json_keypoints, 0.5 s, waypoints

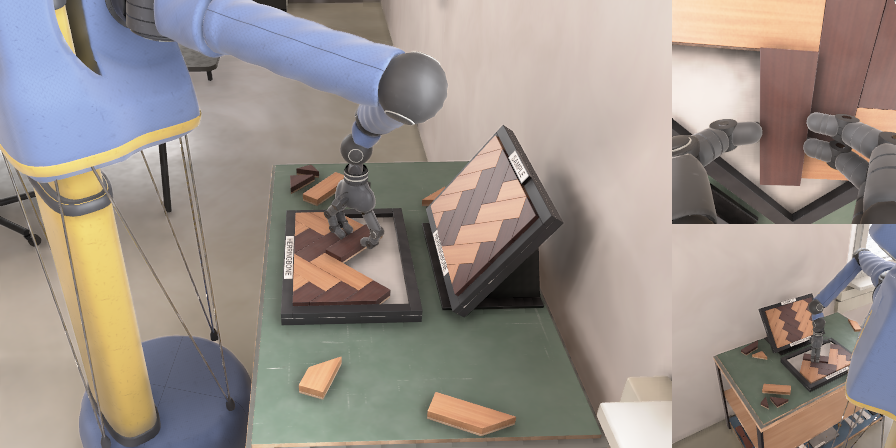R 435 -415 70, 0 1 -100, -19 98 1, 45, tips 0 -35 159, 15 33 160, -15 33 160. Base. Camera -470 -1571 1094, 49 67 -55, 81 -59 0
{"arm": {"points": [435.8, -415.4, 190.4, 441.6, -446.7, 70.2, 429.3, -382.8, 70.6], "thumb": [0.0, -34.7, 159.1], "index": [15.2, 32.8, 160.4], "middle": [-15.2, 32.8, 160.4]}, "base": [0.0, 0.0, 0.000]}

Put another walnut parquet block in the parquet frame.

{"arm": {"points": [433.8, -414.3, 178.6, 438.3, -438.3, 58.4, 428.8, -388.7, 58.8], "thumb": [0.0, -22.7, 154.0], "index": [15.2, 22.8, 156.4], "middle": [-15.2, 22.8, 156.5]}}
